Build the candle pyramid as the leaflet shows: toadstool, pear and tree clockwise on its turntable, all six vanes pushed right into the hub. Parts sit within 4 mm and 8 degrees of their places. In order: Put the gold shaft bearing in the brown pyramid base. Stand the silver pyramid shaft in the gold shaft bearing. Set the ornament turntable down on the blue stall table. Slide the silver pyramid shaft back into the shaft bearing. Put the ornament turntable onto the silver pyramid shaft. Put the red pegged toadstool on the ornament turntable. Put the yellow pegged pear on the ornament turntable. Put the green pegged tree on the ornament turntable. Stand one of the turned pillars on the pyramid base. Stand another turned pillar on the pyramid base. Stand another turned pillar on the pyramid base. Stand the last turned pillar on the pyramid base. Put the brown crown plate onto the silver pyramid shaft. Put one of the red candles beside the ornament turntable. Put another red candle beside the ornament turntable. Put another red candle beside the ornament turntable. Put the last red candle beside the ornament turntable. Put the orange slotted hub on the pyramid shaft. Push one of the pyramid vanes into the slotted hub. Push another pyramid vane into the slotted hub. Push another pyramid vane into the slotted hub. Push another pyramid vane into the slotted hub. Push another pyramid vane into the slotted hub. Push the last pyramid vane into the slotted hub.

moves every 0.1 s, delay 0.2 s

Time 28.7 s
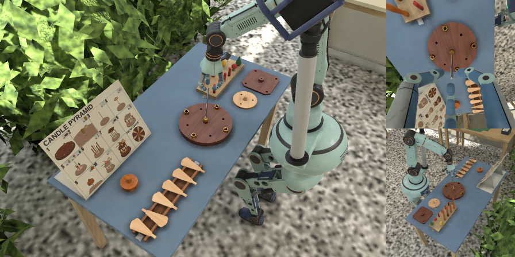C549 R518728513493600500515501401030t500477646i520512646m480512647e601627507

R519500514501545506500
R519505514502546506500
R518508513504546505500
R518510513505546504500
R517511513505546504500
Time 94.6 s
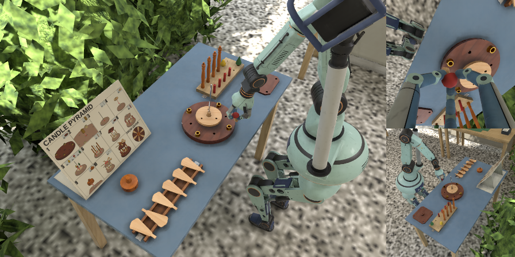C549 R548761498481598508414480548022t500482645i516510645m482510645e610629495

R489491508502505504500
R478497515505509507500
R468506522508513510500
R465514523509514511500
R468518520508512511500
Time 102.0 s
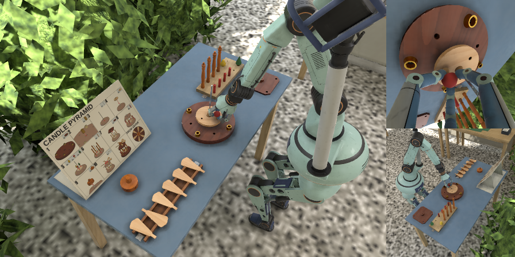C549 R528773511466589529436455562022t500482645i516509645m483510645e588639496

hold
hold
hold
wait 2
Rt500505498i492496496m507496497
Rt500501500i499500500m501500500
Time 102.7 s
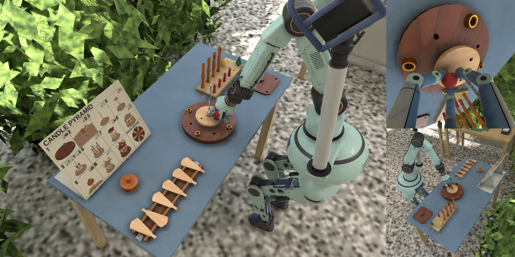C549 R528773511466589529436455562022t500482645i516509645m483510645e587639496

Rt500498500i502501500m498501500
Rt500496500i503502500m497502500
Rt500492500i507504500m494503500
Rt500491501i507504501m493504501
Rt500494501m496502501
hold
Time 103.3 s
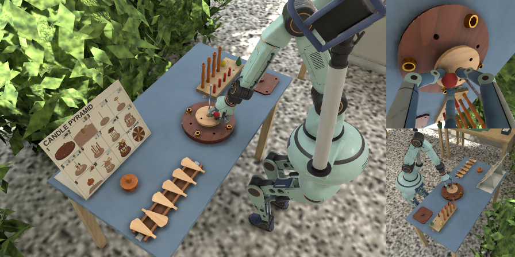C549 R528773511466589529436455562034t500476646i521513646m478513645e587639496

hold
hold
R503491497
R506482495500502500500
R511475498499510498500
R515473501497518495500
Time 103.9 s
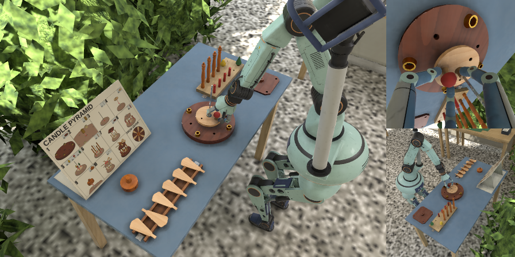C549 R528771510466589529436455563041t500472646i525515647m475514646e591637496

R521476510495526493500
R526482522493533492500
R530489537491538492500
R531496548490538493500
R529501555490534495500
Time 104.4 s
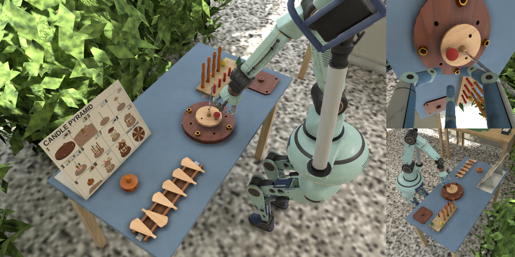C549 R540759517489594531466467588041t500472646i525515647m475514646e602632497

R527504559491532497500
R523505561493528498500
R521506561494525498500
R519506563494524499500
R516506564494523500500
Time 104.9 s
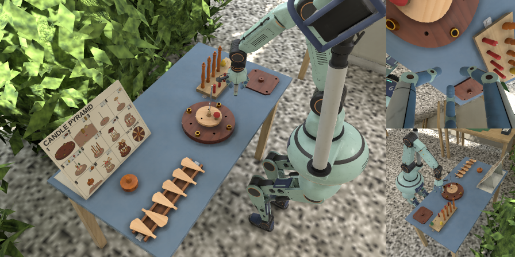C549 R553760547510599514521484597041t500472646i525515647m475514646e598636509

R514505564494522500500
R511504564495520501500
R508503565496519502500
R505501565496519502500
R500500565496519502500
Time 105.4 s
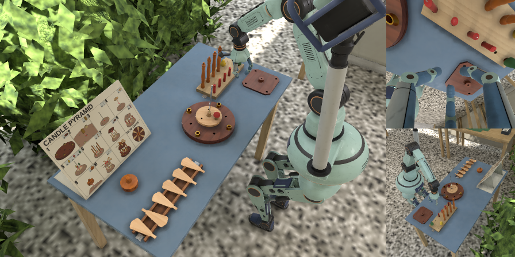C549 R560763581511599497558496581041t500472646i525515647m475514646e593648530

R495500563496518502500
R488501561497517503500
R479503559497517504500
R471512541498514503500
R466525517499509502500
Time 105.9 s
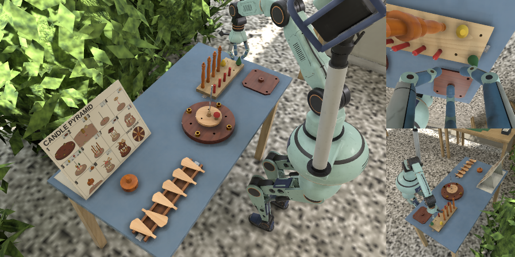C549 R557763611505599486580504560041t500472646i525515647m475514646e591666550

R470526501500505501500
R481521495501503501500
R491514495501501501500
R497509497
R499505499
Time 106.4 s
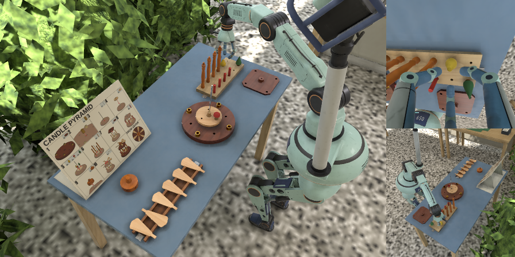C549 R542773621500598483589508546041t500472646i525515647m475514646e586688560

hold
hold
hold
hold
R500507500
R500514500
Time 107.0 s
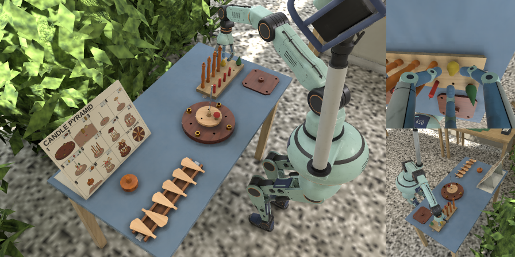C549 R542775620499599483588509546041t500472646i525515647m475514646e585688559

R500518500
R499517500
R500513500
R500509500
hold
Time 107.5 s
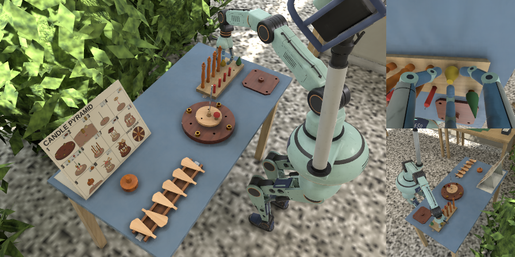C549 R542783620499598483588509546041t500472646i525515647m475514646e584692560

hold
hold
Rt500504500i496497500m504498500
hold
Rt500505500i495497500
Rt500504500i495497500m504498500
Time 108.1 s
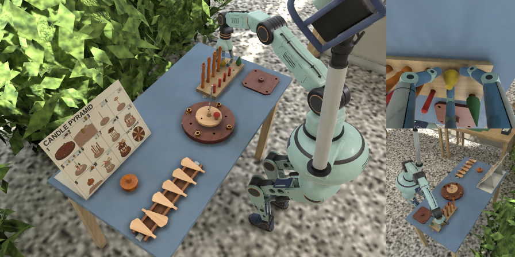C549 R542784620499599483588509546038t500473646i523514647m477513646e584693561

Rt500504500i495497500m504498500
Rt500504500i498499500m504498500
Rt500501500i498499499m501500500
Rt500505498i491495496m507496497
Rt500510495i485491492m512493493
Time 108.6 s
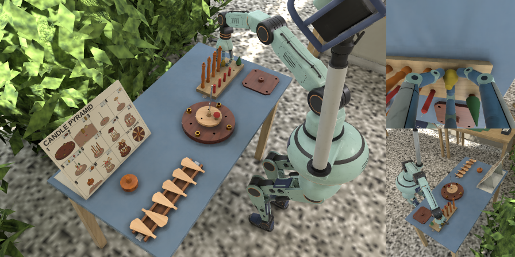C549 R542784620499599483588509546029t500478647i519511647m481511647e584693561

Rt500509496i487492494m511493494
R500497500i488493494
R500492500
R500488500
R500487500
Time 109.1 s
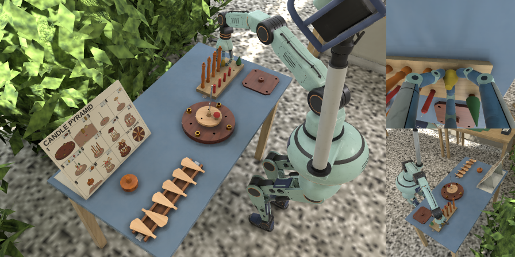C549 R542783620499599483588509546026t500479646i518511647m482511646e584692560

R500490500
hold
hold
hold
hold
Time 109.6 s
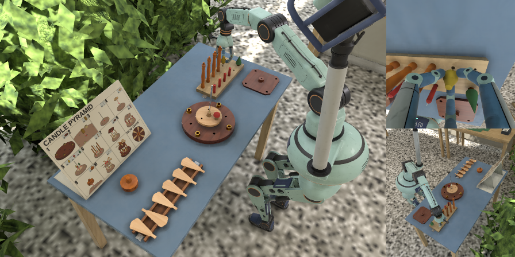C549 R541779620499599483588509546026t500479646i518511647m482511646e585690560

hold
R501490502
R501478505
R502463508
R501452509
R498445504t500509496i487492494m511494495
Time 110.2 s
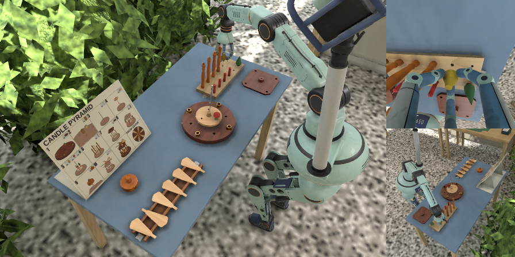C549 R542769622499599483588509546026t500479646i518511647m482511646e586688560

R495442496500499500500t500510496i486491493m513493495
R489443483500497500500t500511495i484490492m514492493
R484450470499496500500t500512494i484490491m515492492
R479459459499494499500t500510496i486491493m512493494
R477470453500492499500t500511495i485491492m514492493
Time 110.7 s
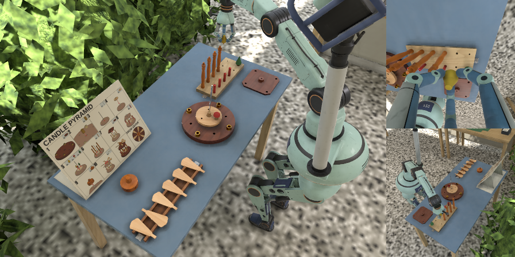C549 R538740616499599483587509549026t500479646i518510646m482511646e586677554

R476479447500489500500t500512495i484490491
R476487443500487500500
R477495442500484500500
R477501442500481500500
R478506442500479500500
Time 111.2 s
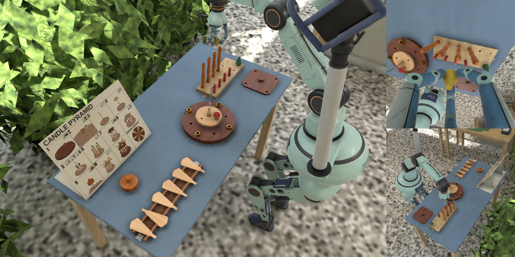C549 R526730587503599485574508567026t500479646i518510646m482510646e583657534

R479510441500476500500
R480514442500474500500
R481517444500472500500
R483521444500469501500
R484525444500466501500t500510496i486492493m512493494
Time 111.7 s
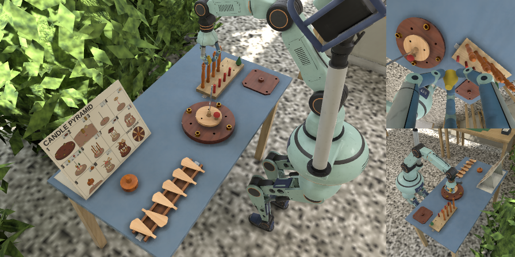C549 R516736556510599489536507593026t500479646i518510646m482510646e581650519

R486527446500464500500t500511495i485491492m514492493
R488531446500462500500t500512495i484490492
R491534449500461501500
R494537451500460502500
R498538457499465501500
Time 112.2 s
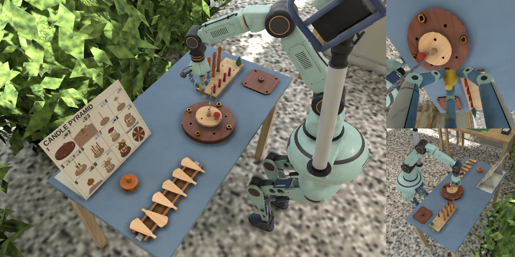C549 R510752526514599499468506594026t500479646i518510646m482510646e576649507

R502536465499472501500
R503529477500482501500
R503520487500491501500
R502512495499497500500t500510496i486492493m512493495
R501507499t500508497i488493495m509495496
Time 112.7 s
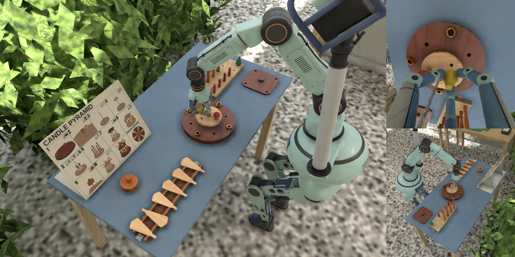C549 R511769510512599504430505571026t500479646i518510647m482510646e571652501

hold
R500501500500500501500i489493494
R500500500
hold
hold
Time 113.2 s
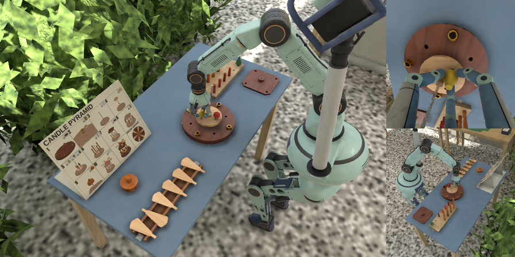C549 R511771510511599504429505570026t500479646i518510647m482511646e570652501

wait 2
R500501500
R499503500
R499503500
R499503500
R500503500
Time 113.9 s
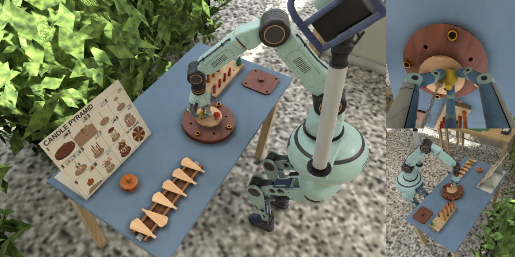C549 R511772510511599504429505570026t500479646i518510646m482511646e570653501

R500503500
hold
hold
hold
hold
hold
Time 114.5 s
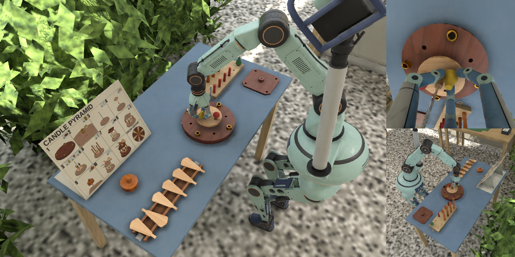C549 R511773510511599504429505570026t500479646i518510646m482511646e569653501

R500502500
R500504500
R500505501
R500504501
R500502500
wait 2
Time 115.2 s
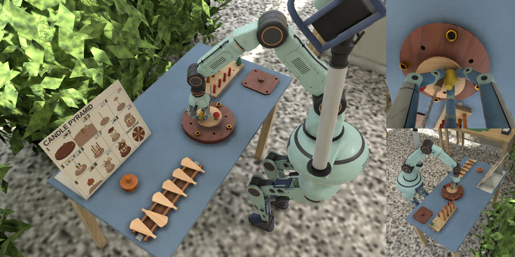C549 R511775510511599504429505570026t500479646i518510646m482511646e568654501

Rt500504498i494496498m505497498
Rt500499500i499500500m501500500
Rt500498500i502501500m498501500
Rt500496500i503502500m496502500
Rt500494500i506504499m494503500
Rm495503500
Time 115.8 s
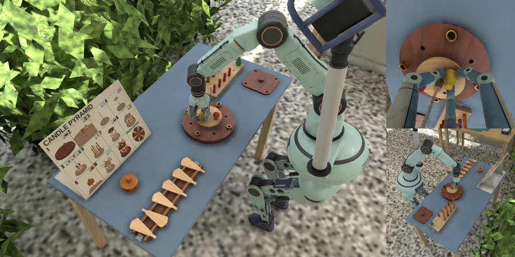C549 R511775510511599504429505570030t500477646i520511647m480511646e568654501

Ri504502500
hold
hold
hold
R500491500t500499500
R500482500500502500500
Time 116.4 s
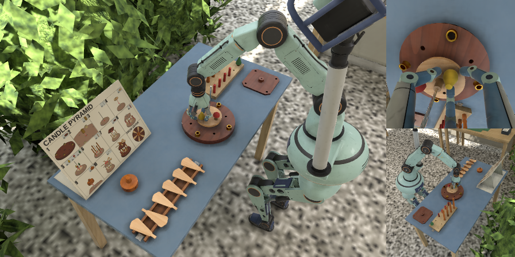C549 R511775510511599504429505570042t500471646i525514647m475514646e568654501

R498479502500510500500
R496479505500520500500
R497482512500533499500
R500484522499542499500
R506483535499546499500
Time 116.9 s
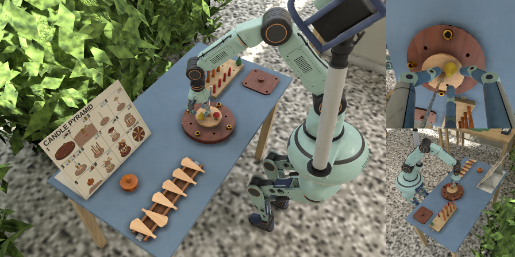C549 R510765511512599501446505584043t500470646i525514647m475515646e572651502

R513483545499546499500
R519484551499542499500
R522485554500539499500
R524487555500534499500
R525489555500531499500
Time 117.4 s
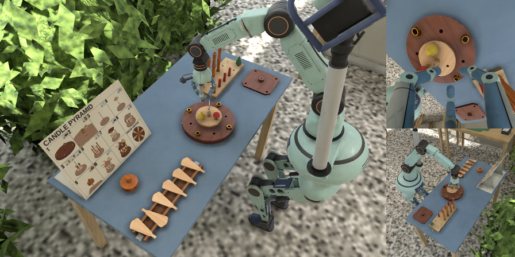C549 R515756533510599489525508596043t500470646i525514647m475515646e579649513

R526491555500528500500
R527492554500526500500
R529493555500525499500
R529495555500524499500
R529497554500522500500
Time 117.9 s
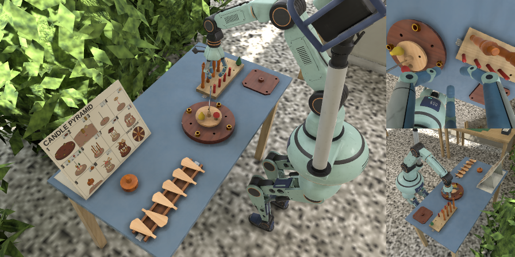C549 R528751563503599484573508568043t500470646i525514647m475515646e586649525

R530499554500521500500
R531501553500520500500
R531504552500520500500
R532507551500519500500
R532511551501518500500
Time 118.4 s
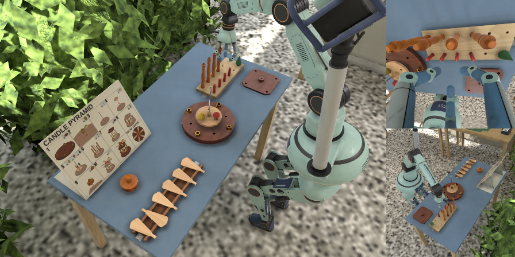C549 R543750593497598483594509533043t500470646i525514647m475515646e591655539

R532518548501517500500
R532525543500515500500
R526534531500512500500
R518538518501508500500
R510532508501505500500
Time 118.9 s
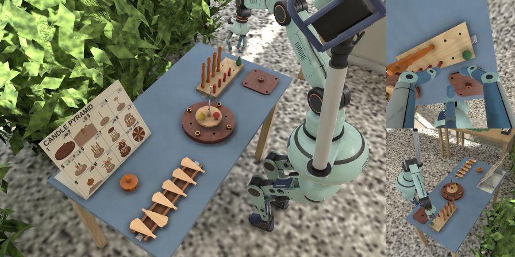C549 R560759619491598484600509502043t500470646i525514647m475515646e597669555

R504522502
R501512499
R500507499
hold
R500501500
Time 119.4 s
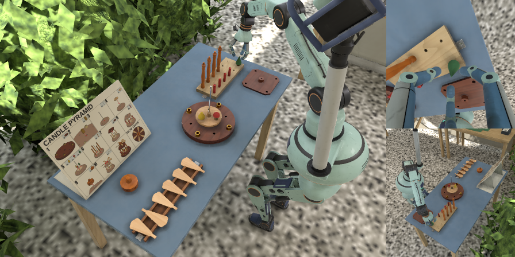C549 R563772622490598485599509496043t500470646i525514647m475515646e597673558

hold
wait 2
R500508500
R500517500
R500522500
R500521500
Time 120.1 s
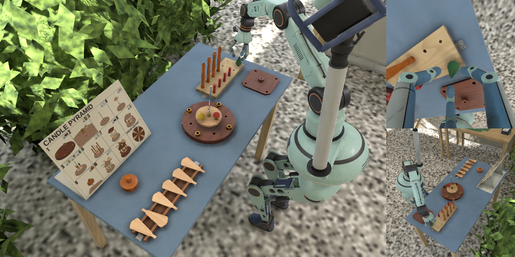C549 R564775622490598485599509496043t500470646i525514647m475515646e597675559

R500517500
R500512500
hold
R500502499
hold
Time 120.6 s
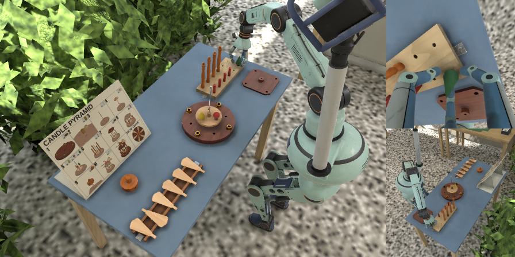C549 R564784622490598485599509496043t500470646i525514647m475515646e596679561

R500500500
Rt500505500i495498500m504498500
hold
Ri495498500
Rt500505500i495497500m504498500
Ri496497500m504498500
